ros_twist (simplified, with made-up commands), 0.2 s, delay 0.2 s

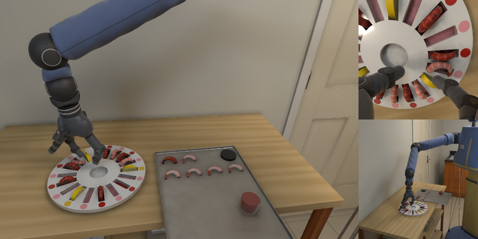R 885 -53 55, -2 -11 -99, 99 14 -4, 94, tips 0 -35 176, 15 124 157, -15 37 178. Base. Camera 343 381 567, 37 -79 -49, -89 -45 3

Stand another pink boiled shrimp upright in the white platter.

twist: {linear: {x: -0.008, y: 0.003, z: -0.005}, angular: {x: 0.05, y: -0.02, z: 0.00}}
gripper: {position: 0.093}
thumb: {thumb_x: 0.000, thumb_y: 0.000, thumb_z: 0.000}
index: {index_x: 0.000, index_y: 0.000, index_z: 0.000}
middle: {middle_x: 0.000, middle_y: 0.000, middle_z: 0.000}
cmd_vel: {linear: {x: 0.000, y: 0.000}, angular: {z: 0.00}}
